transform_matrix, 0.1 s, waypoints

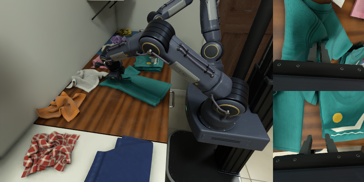R 385 -184 902, 0 0 -100, 1 -100 0, 34. L 565 -55 829, 0 -50 -87, 0 -87 50, 9. Base. Camera 286 719 1349, 18 -78 -61, -98 -21 -3
right matrix: 1.000 0.005 0.003 0.385 0.005 -1.000 0.000 -0.184 0.003 0.000 -1.000 0.902; gripper: 0.034
left matrix: 1.000 0.005 -0.001 0.565 0.003 -0.866 -0.500 -0.055 -0.003 0.500 -0.866 0.829; gripper: 0.009
base: 0.000 0.000 0.000

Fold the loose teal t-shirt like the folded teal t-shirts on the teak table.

right matrix: 1.000 0.005 0.006 0.385 0.005 -1.000 0.008 -0.183 0.006 -0.008 -1.000 0.902
left matrix: 1.000 0.004 0.001 0.564 0.004 -0.865 -0.502 -0.052 -0.001 0.502 -0.865 0.828; gripper: 0.007
base: 0.001 0.000 0.001
